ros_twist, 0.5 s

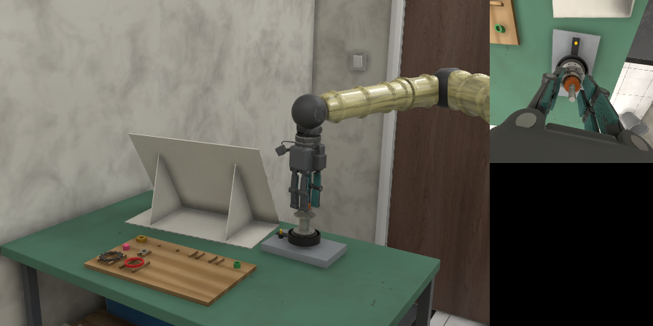R 505 -492 143, 1 0 -100, -66 -75 -1, 35. Base. Camera 602 861 614, 4 -96 -27, -100 -4 0

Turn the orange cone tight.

twist: {linear: {x: 0.000, y: 0.000, z: 0.000}, angular: {x: -0.01, y: 0.00, z: 1.38}}
gripper: {position: 0.016}
cmd_vel: {linear: {x: 0.000, y: 0.000}, angular: {z: 0.000}}
